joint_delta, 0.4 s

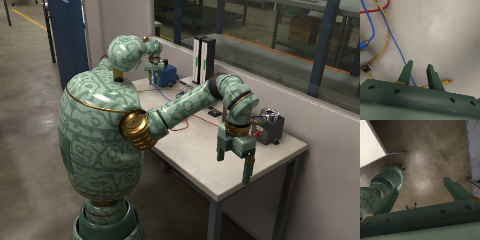R joints 129 9 64 102 13 128 13, 236 -568 294, 0 0 -100, 0 -100 0, 110. L joints 88 70 -65 74 142 -135 -69, 487 512 100, -11 -15 -98, -83 55 1, 34. Torso joints 247. Base. Camera -274 -1166 875, 43 76 -49, 88 -48 2

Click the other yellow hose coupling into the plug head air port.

L477508537449509402244500 B500500500
